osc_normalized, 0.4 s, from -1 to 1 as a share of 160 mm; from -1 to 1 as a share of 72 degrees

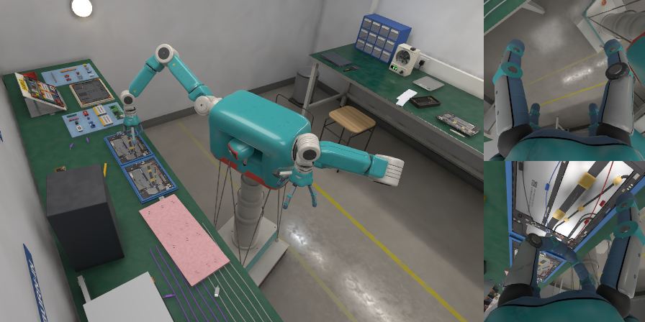R 244 -611 79, 15 19 -97, -79 61 0, 0, tips 0 -4 110, 84 0 117, 0 5 111, -87 0 116. L 271 340 339, 0 0 -100, 0 -100 0, 126, tips 0 73 123, 73 0 123, 0 -73 123, -73 0 123. Base. Camera 1041 604 1181, -62 -41 -67, -60 80 7

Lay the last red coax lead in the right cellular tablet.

[0.020, 0.148, -0.261, -0.118, 0.093, 0.001, 1.00, 0.000, 0.000, 0.000, 0.000, 0.000, 0.000, 0.000, 0.000, 0.000, 0.000, 0.000, 0.000, 0.000, 0.000, 0.000, 0.000, 0.000, 0.000, -1.00, 0.000, 0.000, 0.000, 0.000, 0.000, 0.000, 0.000, 0.000, 0.000, 0.000, 0.000, 0.000, 0.000, 0.000, 0.000]
